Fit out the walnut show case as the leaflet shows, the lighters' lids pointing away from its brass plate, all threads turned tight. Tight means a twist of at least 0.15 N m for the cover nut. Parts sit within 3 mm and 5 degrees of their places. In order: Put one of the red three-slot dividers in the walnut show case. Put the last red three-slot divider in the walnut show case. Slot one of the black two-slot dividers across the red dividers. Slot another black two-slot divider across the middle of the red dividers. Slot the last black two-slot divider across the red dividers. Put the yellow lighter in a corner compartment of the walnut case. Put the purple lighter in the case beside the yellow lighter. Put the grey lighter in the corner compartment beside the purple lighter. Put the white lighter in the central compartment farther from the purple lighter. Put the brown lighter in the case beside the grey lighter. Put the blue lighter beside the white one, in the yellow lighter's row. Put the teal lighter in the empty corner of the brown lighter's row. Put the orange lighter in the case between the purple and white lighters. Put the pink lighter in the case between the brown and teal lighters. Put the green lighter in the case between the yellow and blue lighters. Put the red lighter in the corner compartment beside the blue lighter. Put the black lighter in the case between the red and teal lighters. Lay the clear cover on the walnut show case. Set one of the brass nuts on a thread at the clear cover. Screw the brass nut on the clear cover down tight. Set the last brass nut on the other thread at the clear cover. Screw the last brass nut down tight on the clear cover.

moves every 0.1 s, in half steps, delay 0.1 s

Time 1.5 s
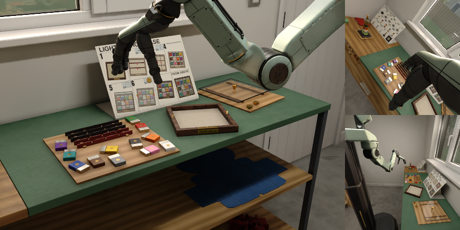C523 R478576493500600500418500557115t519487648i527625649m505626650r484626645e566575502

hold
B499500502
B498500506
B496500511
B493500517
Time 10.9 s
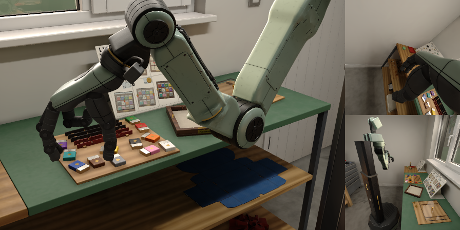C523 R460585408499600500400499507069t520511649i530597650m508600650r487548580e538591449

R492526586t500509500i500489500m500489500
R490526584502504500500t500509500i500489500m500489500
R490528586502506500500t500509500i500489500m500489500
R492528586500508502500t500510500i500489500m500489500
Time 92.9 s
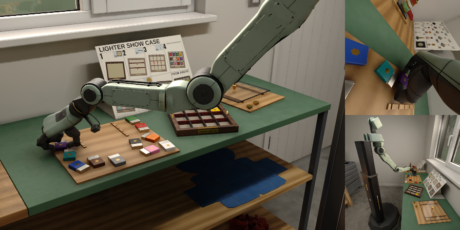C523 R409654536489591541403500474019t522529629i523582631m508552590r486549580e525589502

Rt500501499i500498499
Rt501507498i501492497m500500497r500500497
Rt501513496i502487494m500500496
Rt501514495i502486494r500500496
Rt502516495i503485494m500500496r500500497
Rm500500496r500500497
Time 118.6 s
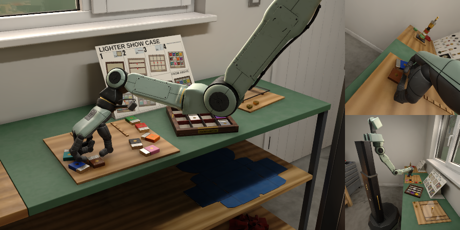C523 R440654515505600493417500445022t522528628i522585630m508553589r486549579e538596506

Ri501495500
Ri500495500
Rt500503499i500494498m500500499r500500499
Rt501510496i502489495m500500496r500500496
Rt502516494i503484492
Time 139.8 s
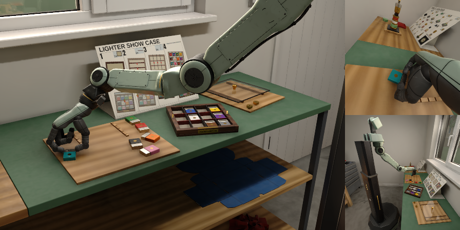C523 R418653526504597475402500482018t523530629i523581631m508552582r486549573e521582515

R500496500
R502472500m500500497r500501497
R506444503
R526436517502500500500m500501498r500501498
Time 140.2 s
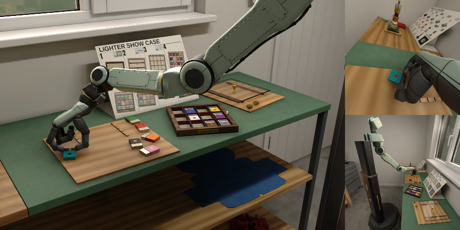C523 R419649526504597475402500482018t523530629i523581631m508552578r486550570e523584514

R549444527504500500500m500501498r500501498
R564454535506500501500
R584466547506498501500
R603480559508498499500
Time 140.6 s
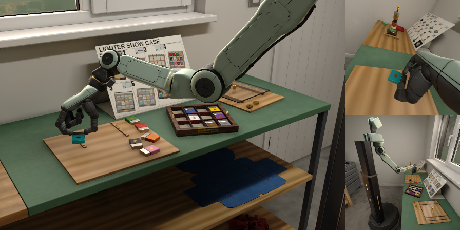C523 R433637534502598480402499482018t523530630i523581631m508553576r486551567e535592514

R612490564508500499500
R614494563510500499500
R614498561510498499500
R614498561510498499500
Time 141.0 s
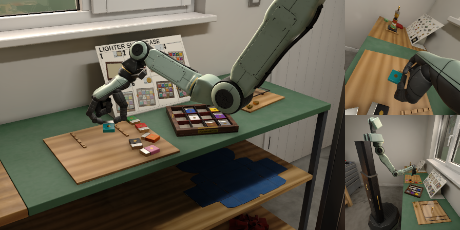C523 R454635546501599487402499483018t523530630i523581631m508553576r486551567e550600513

R614500563510500499500
R612502564508500499500
R612504564508498499500
R614506563510498499500
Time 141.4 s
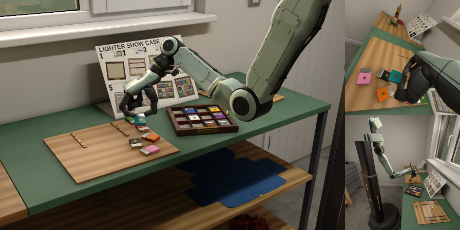C523 R479635560500600493402499483018t523530630i523581631m508553576r486551567e563604512

R614510563510500501500
R610512562510500501500
R601516555510500499500
R582520545508500497500
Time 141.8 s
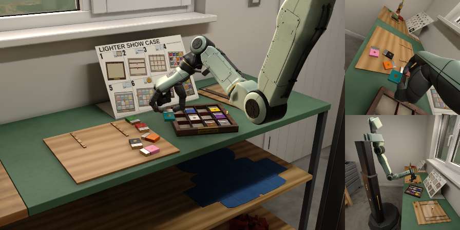C523 R503637574498600501402498482018t523530630i523581631m508553576r486551567e572605511

R550528529
R522530514502498498500
R507518505
R502504500502500500500
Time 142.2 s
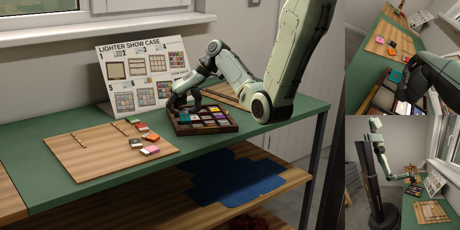C523 R513643579499600503402499482018t523530630i523581631m508553576r486551567e574606511

R500500500
R500500500
R500502500500500498500
R500516502497504494500
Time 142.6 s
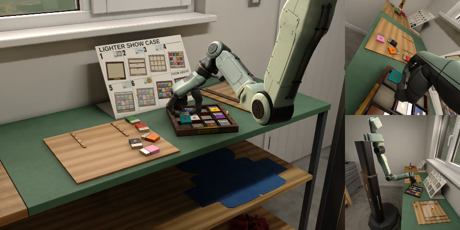C523 R513643579499600504402500482018t523530630i523581631m508553576r486551567e574606510

R500530502495506494500
R500530502
R502522500
R500514500
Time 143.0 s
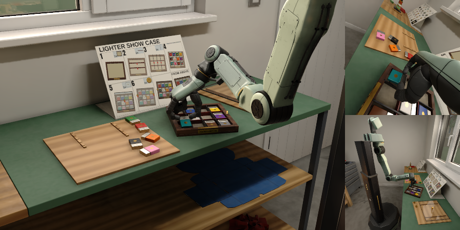C523 R513649580502600502401502484018t523530630i523581631m508553576r486551567e574606510

R500510500t501514494i502488495m500501500
Rt500504499i500496499m500501500
R500502500t500499500i500501500m500499500
Rm500499500
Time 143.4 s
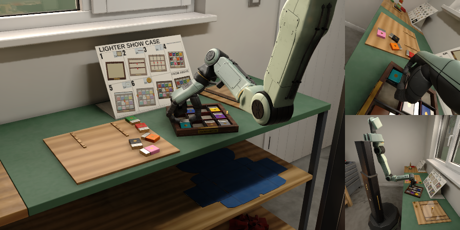C523 R513651580502600502401502484019t523530630i523581631m508554576r486551567e574606510

Rt500498500
Rt500497500i500503500m500500503r500499502
Ri499504500m500500507r500499506
Rt500499499m500498509r500498509
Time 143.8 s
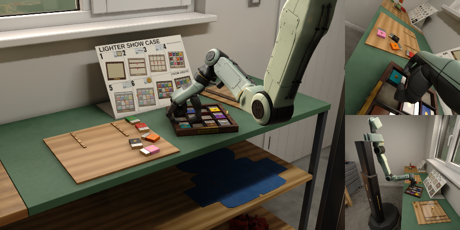C523 R513651580502600502401502484022t522527630i523583631m508553577r486551568e574606510

Rm500499508r500498508
Rm500500507r500499506
Rr500500504
hold
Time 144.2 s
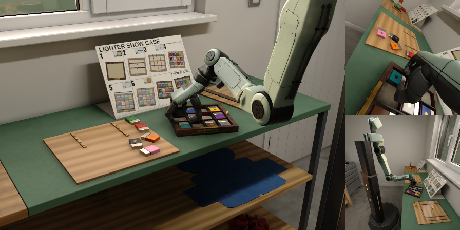C523 R513651580502600502401502484023t522527629i522585631m508552588r486548578e574606510

Rr500500501
hold
hold
R496470496500496498500
R484442488498488498500
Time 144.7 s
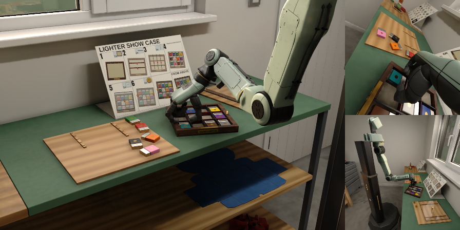C523 R513648579502600502401503483023t522527629i522585631m508552589r486549579e574606511

R450442466496464498500
R413460442492438499500
R393480428490422497500
R391498426489420495500
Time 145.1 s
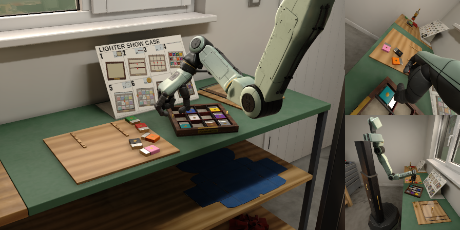C523 R494639566504600498421502439023t522527629i522586631m508552589r486549579e562601520

R399514431489426495500
R417526441492438497500
R451534463494464499500
R482534486498486500500
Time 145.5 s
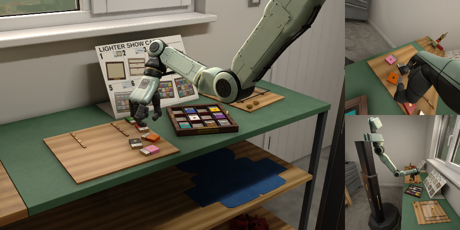C523 R479644556509600496447501415023t522527629i522586631m508552589r486549579e546593526

R498522496
hold
hold
hold
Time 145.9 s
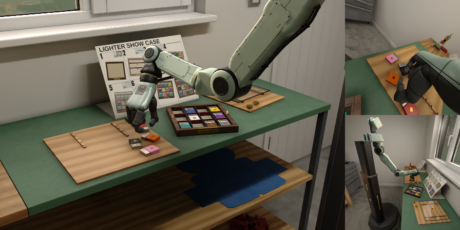C523 R479647556508600496449501414023t522527629i522586631m508552589r486549579e545593526

R500514500
R500526500498500502500
R500526498
R500520500
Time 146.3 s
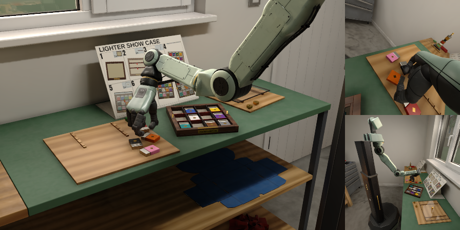C523 R479651556507600495449499414023t522527629i522586631m508552589r486549579e546593526

R500512500
R500506500
hold
hold
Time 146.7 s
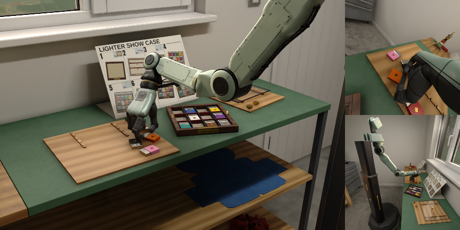C523 R479653556507600495449500414023t522527629i522586631m508552589r486549579e546593526

Rt500502500i500498500
Rt500505500i501495500
R500502500i501495500
Ri501495500
Rt500498500i500499500
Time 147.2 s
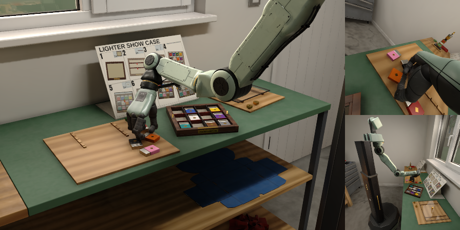C523 R479653556507600495449500414018t522530629i523582631m508552589r486549579e546593526

Rt500504498i501493497m500500499r500500499
Rt501511496i502487494m500500496r500500496
Rt502517494i503483492
Rm500500496r500500496
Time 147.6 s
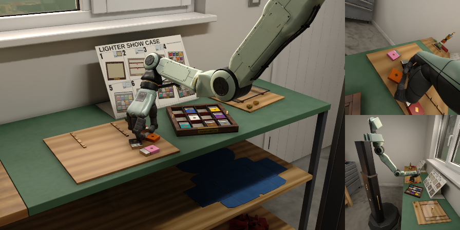C523 R479653556507600495449500414018t523530629i523581631m508552586r486549576e546593526

Rt501519493i503482492m500500496r500500497
Rm500500496r500500497
Rm500500496r500501497
hold
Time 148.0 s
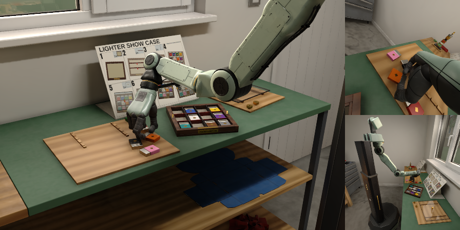C523 R479653556507600495449500414018t522530629i523581631m508552581r486549572e546593526

R500496500m500500496r500501497
R502474500500502500500
R504448504500506500500m500501497r500501497
R524438519502522502500
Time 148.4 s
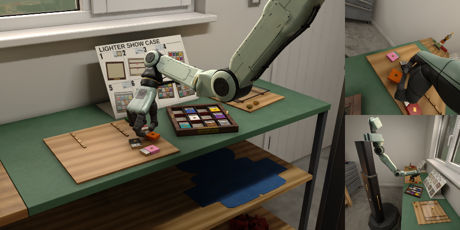C523 R480646557507600496445500416018t522530630i523580631m508553577r486550569e547593525

R546440535504540504500
R562452547505556506500m500501499r500501499
R575470558507568507500
R586484565509572507500
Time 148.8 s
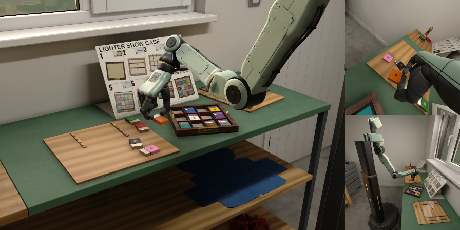C523 R494637568500600499414500448019t522530630i523580631m508554576r486551568e560600520

R591492570509568505500
R595498576510556503500
R597502577512542503500
R597506577514524500500
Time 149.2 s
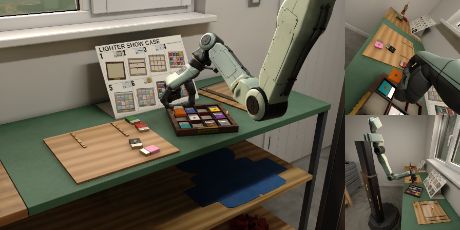C523 R512636582497600506402499481019t522529630i523580631m508554576r486552568e573605514

R597510575514508500500
R589514572512498501500
R578520564512496499500
R555526544508496499500
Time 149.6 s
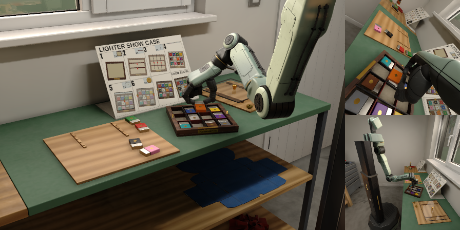C523 R531639598496599515401499483019t522529630i523580631m508554576r486552568e578604518

R529528521
R509524507504500498500
R502512502
hold
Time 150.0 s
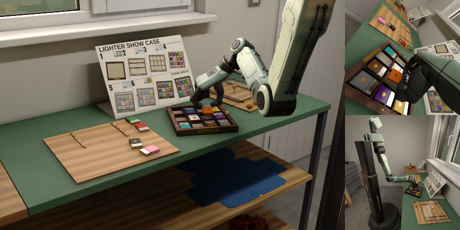C523 R535643601497598517402500482019t522529630i523580631m508554576r486552568e579604519

hold
R498516502498502496500
R496530504495502493500
R496530502497502492500
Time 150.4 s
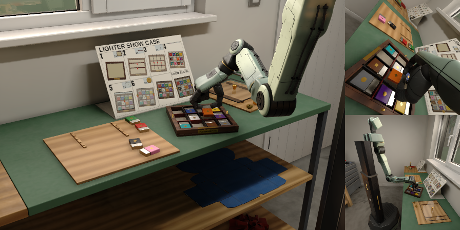C523 R535648602500599515401503483019t522529630i523580631m508554576r486552568e579603520

R498522500
R502514498
R502508498t501515494i502487495
R500506500t500505498i501495498
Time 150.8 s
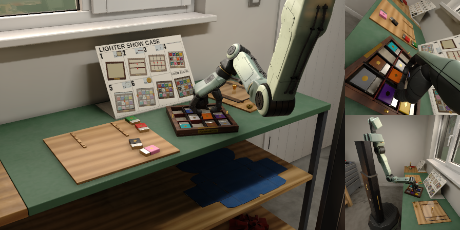C523 R535650602501599515401504484019t522529630i523580631m508554576r486552568e578603519

R500504500t500499500i500501500
hold
Rt500498500
Rt500498500i500502500
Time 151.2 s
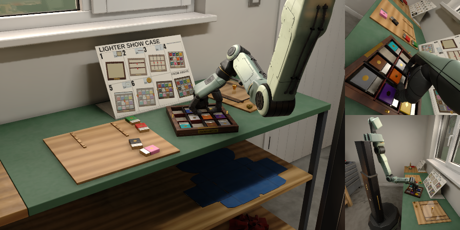C523 R535651602501599515401504484020t522528630i523581631m508554576r486552568e578604519

R500500500t500497500i499505500m500499506r500498505
Rt500499499m500498509r500499506
R500496500m500498509r500499506
R498472498m500500506r500499506
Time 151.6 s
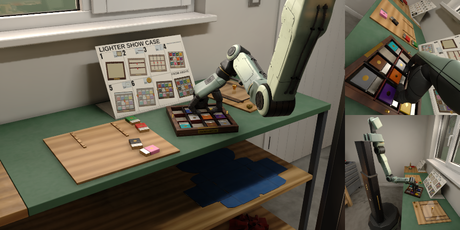C523 R535651602501599515401504484023t522526629i522586631m508552584r486550573e578604519

R493450491498504500500m500500504
R471444461492518501500r500499504
R448452430486530502500m500500502r500499503
R433468411484538502500m500500502
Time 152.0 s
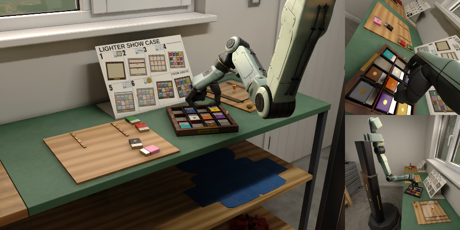C523 R529640593502599510400503496023t522527629i522586631m508552588r486549578e577605514

R428484404484542502500r500500501
R428494402484542504500
R430496403483542506500
R430498403483542508500
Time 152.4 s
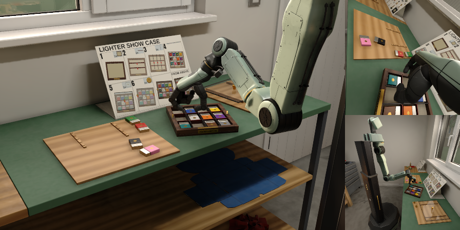C523 R513637572502600497404503528023t522527629i522586631m508552589r486548579e578609497

R430500403485540510500
R435504407487540510500
R437506411487538510500
R442508414487536512500
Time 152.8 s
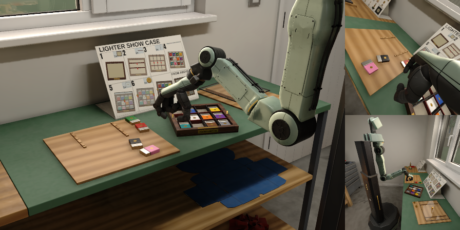C523 R496638548492599487419501558023t522527629i522586631m508552589r486548579e584610485

R444510420489534511500
R449518427491532511500
R456526435493528511500
R468532453495520509500
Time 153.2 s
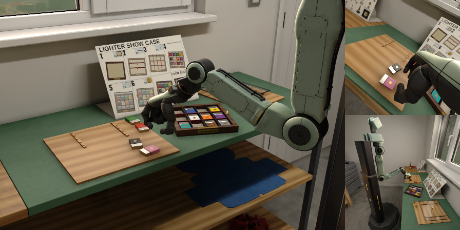C523 R486643533482597484434500575023t522527629i522586631m508552589r486548579e591609481

R486534480
R498526496
R500512500498500500500
R500502500
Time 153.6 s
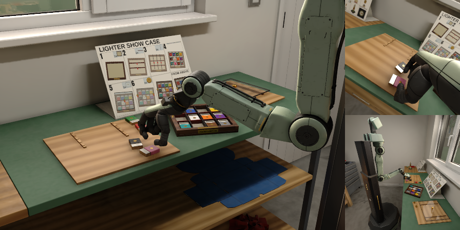C523 R484647532480597483436500577023t522527629i522586631m508552589r486548579e593609481

hold
hold
R491508491
R484516484
R484518486500502500500
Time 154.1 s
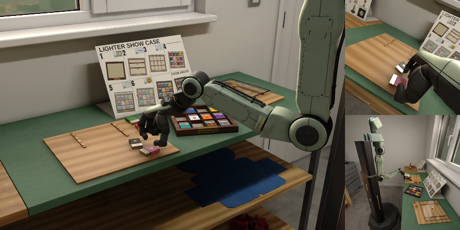C523 R483649530481597483436500576023t522527629i522586631m508552589r486548579e593609481

R487516489500502502500
R493516495
R500516498
R500512500
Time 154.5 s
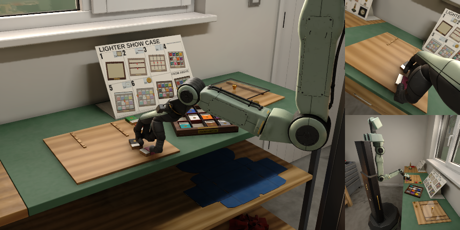C523 R481652528480597484436500577023t522527629i522586631m508552589r486548579e593609481

R500508500
hold
hold
Rt500502500i500498500
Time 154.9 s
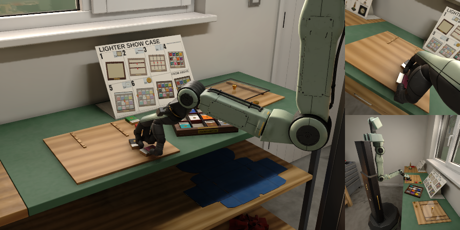C523 R481653528480597484436500577023t522527629i522586631m508552589r486548579e593609481

R500500500t500505500i501495500
Ri501495500
Ri501495500
Rt500501500i500498500
Rt501504498i501494497m500500499r500500499
Rt501510495i502488494m500500496r500500496
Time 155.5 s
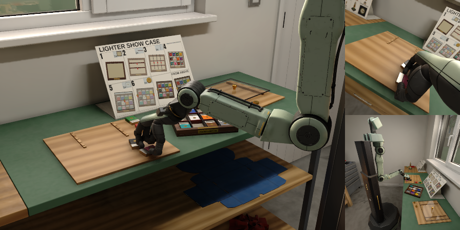C523 R481653528480597484436500577018t522530629i523582631m508552589r486548579e593609481

Rt502516493i503483491
Ri503483492m500500496r500500496
Rt501518493i503482492m500500496r500500497
Rm500500496r500500497
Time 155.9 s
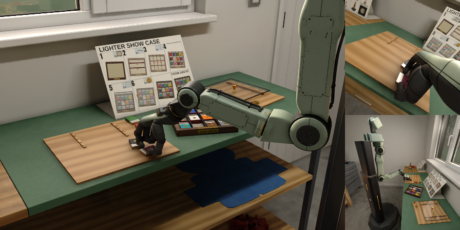C523 R481653528480597484436500577018t523530629i523581630m508552585r486549575e593609481

Rm500500496r500501497
Rm500500496r500501497
R500496500
R502472502500502500500m500500496r500501497
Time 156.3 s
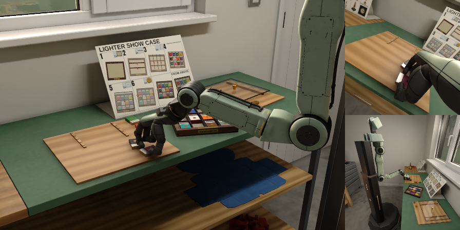C523 R481653528480597484436500577018t523530629i523581631m508552580r486550571e593609481

R505444507500508500500
R525430527498532502500
R546432549497556506500m500502499r500501498
R557454562497572506500
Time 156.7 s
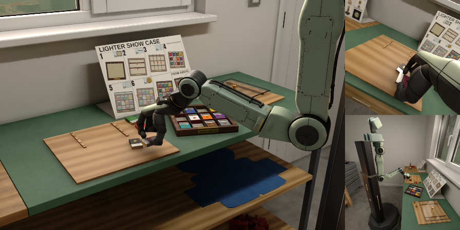C523 R485641533475596486450499587018t523530630i523581631m508552577r486550569e594609481

R562476567497580506500
R562490569499582508500
R560496568501582508500
R560500568503582508500
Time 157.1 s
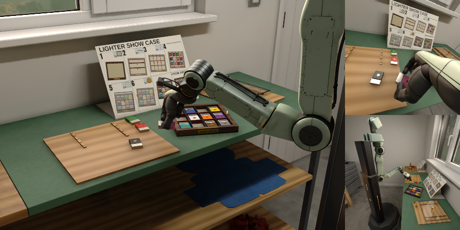C523 R498636548465594502507500600019t523530630i523581631m508554576r486551567e593609481

R560500568505582507500
R560504568507582505500
R558506568506582503500
R556508568506582503500
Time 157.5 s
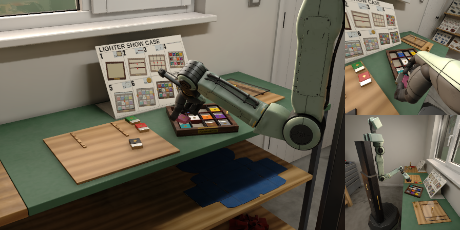C523 R511636563468591526563500578019t523530630i523581631m508554576r486551567e585610485

R554510568508582503500
R550514563508574501500
R540520552506562501500
R526528533504540500500
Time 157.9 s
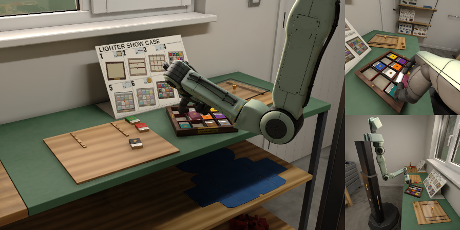C523 R523639578485588545595500532019t523530630i523581631m508554576r486551567e572608494

R514528515502520498500
R506518503
Rt499519492
hold
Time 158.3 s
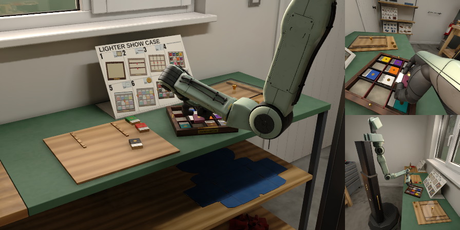C523 R526644581492588547598499518019t523530630i523581631m508554576r486551567e570608495

hold
R498516500
R498532500500498500500
R500530500
